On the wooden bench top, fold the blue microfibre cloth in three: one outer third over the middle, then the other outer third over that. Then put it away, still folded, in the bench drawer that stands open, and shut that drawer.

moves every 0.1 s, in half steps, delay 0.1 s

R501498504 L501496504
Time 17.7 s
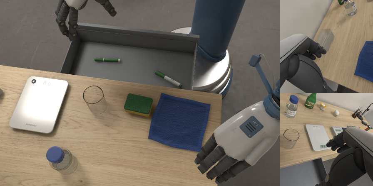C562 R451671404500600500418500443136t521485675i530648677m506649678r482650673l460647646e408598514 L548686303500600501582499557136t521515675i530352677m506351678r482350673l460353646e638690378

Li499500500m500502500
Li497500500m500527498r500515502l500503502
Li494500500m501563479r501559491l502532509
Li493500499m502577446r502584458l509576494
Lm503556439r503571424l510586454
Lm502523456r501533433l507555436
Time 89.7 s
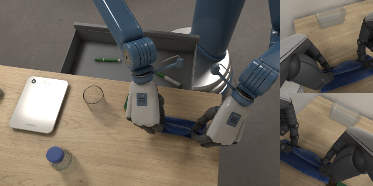C562 R506720334527596501481506402000t522554677i523579678m509562600r486558589l470556580e450648466 L536721326459590516524494597000t521447676i523420678m509438602r486442590l470444582e633718421

Rr500500502 Lm500500501
R502498506506500501500t499500500i500501500l500500501 L503498503504502499500t500501500i500499500r499500501
R503498510512498498500m500500502r500500502l500500502 L503498507512506498500m500500502r500500502l500500501
R502496512513498497500t500496500i500505500m500500503r500500503l500500502 L503498507516508497500t500505500i499495500m500500503r500500502l500500502
R499496511514496499500t500493500i499507500 L505496509516508497500t500506500i499494500r500500502
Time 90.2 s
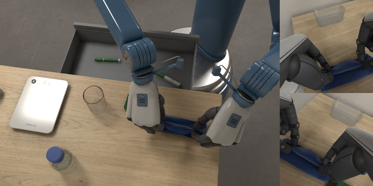C562 R507720335528596506482512402000t521553677i523580678m509562603r486557592l469555583e452647465 L536722327460589522526489596000t521447676i523419678m509438604r486443592l470445583e634717419

R500496513512496498500i499507500l501500501 L503494513510506497500
R503496516i499504500 L504496517
R505496522 L503496523
R504496525 L506496526
R504498525 L506498526
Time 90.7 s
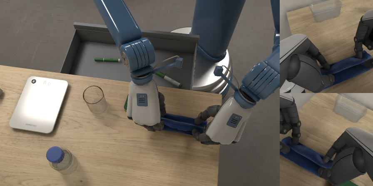C562 R507720339528595513484518403006t521547677i522586678m509562605r486558594l470555584e452646464 L537721331462588528529482594006t521453676i522414678m509438606r486443594l469445584e635715417

R505500522 L506500526
R506500523 L504500525
R506498523 L504498525
R505496522 L506498523
R504496517 L505498522
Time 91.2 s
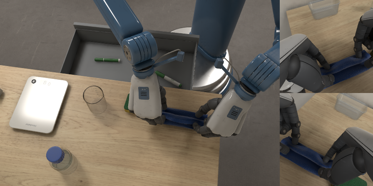C562 R508720344528595512484518403006t521547677i522586678m509562605r486558594l470555584e448646468 L538722337462588528529483594006t521453676i522414678m509438606r486443594l469445584e637716422

R503498513
L501498507
hold
hold
R500492500504498499500 L500492500504502499500
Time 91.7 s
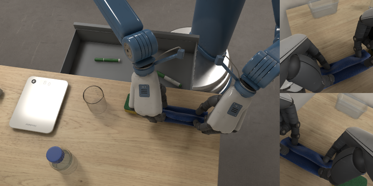C562 R509720346528595513484518403006t521547677i522586678m509562605r486558594l470555584e446646469 L539722339462588528529482594006t521453676i522414678m509438606r486443594l469445584e637716424

R499486496512498498500 L500486497512504498500
R499482483516496497500 L496484488516508497500
R501484473515496496500 L491484479516508497500
R501490473510496497500 L490488478510506497500
R502494480504498499500 L492492483506504498500
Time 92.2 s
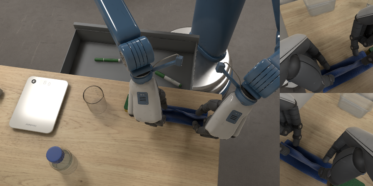C562 R509718342531592524487529405006t521547677i522586678m509562605r486558594l470555584e453644463 L538719337465585539533472590006t521453676i522414678m509438606r486443594l469445584e636714414

R501496492501500502500 L495494494
hold
hold
L500498503
hold
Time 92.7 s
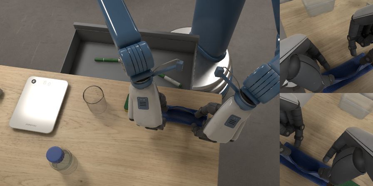C562 R509717340530592525488530405006t521547677i522586678m509562605r486558594l470555585e458643460 L537718335467585541534470589006t521453676i522414678m509438606r486443594l469445584e634713409

hold
R501498502
L500498503
hold
hold
hold
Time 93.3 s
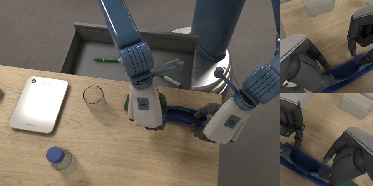C562 R509718340530592525488530405006t521547677i522586678m509562605r486558594l470555585e458643460 L537719335466585541534470589006t521453676i522414678m509438606r486443594l469445584e634713409

R502496512493502501500t500497500i500503500 L502496512494496502500t500503500i500497500
R504496525488504502500 L504494525488494502500
R507492538483504504500 L507492538483492504500
R510488541478506502500 L507488543478490505500t500502500i499498500
R510478538474506503500t500496500i499504500 L504478540474486506500t500505500i499495500
